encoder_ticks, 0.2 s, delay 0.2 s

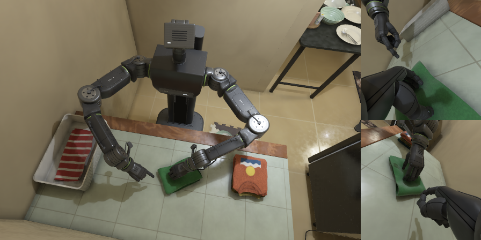R joints 102 33 -106 80 122 -52 -35, 581 -75 943, -1 -2 -100, 31 95 -3, 0, tips 28 66 79, 24 92 102, 4 34 54, -9 31 50, -19 31 46. L joints 90 45 -98 102 95 -45 -11, 524 90 884, 1 -1 -100, -44 90 -1, 49, tips 12 -10 104, 17 -71 105, 4 -71 105, -10 -71 102, -24 -74 92. Torso joints 645. Base. Camera 760 122 1909, -46 -7 -89, -18 98 2
3213,2420,837,2961,3432,1460,1652,0,28,66,79,24,92,102,4,34,54,-9,31,50,-19,31,46,3073,2565,933,3208,3126,1538,1927,49,12,-10,104,17,-71,105,4,-71,105,-10,-71,102,-24,-74,92,645,0,0,2048

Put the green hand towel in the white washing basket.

3213,2419,837,2960,3432,1460,1652,0,27,66,79,24,92,102,4,34,54,-9,31,50,-19,31,46,3085,2579,912,3252,3026,1555,2086,60,13,-2,104,18,-75,105,4,-74,105,-10,-74,103,-23,-74,92,645,0,0,2048
